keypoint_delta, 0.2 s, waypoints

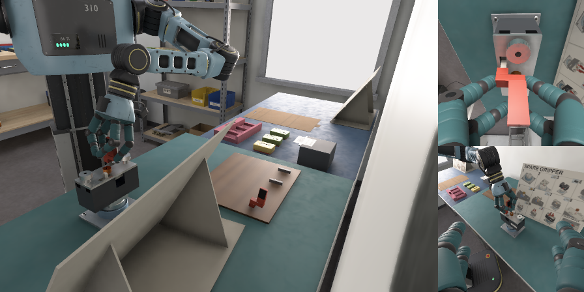R -513 108 508, 85 48 21, 21 6 -98, 112, tips 19 -66 131, 19 66 131, -19 66 131, -19 -66 131. L -247 302 585, -25 90 -35, 84 2 -54, 30, tips 18 22 131, 19 -24 131, -19 -7 126, -19 7 126. Base. Camera 460, 2 42 91, 100 -4 0

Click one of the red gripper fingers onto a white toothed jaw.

R500500500500500500500500500 L500507500488499509514500492t500487496i500522492m500503498r500498499
